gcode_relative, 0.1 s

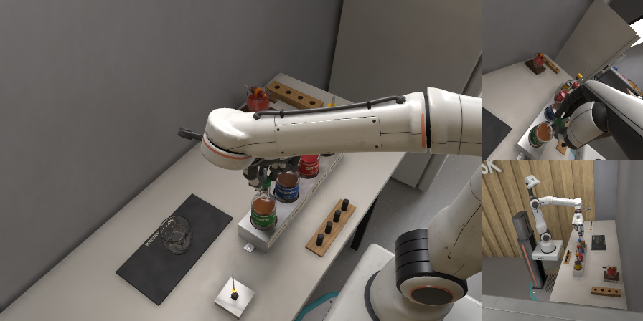R 435 16 228, -2 -3 -100, 10 -100 2, 18, tips 22 46 177, 34 84 178, 8 86 178, -15 60 80, -31 60 72. Base. Camera 118 483 916, 42 -52 -74, -79 -61 -3

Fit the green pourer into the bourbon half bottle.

G91 G1 X0.0 Y0.0 Z0.0 A0.0 B0.0 C0.0 S19.9
M100 (thumb) 0.4 -1.2 0.2
M100 (index) 0.0 1.7 0.3
M100 (middle) 0.0 1.7 0.2
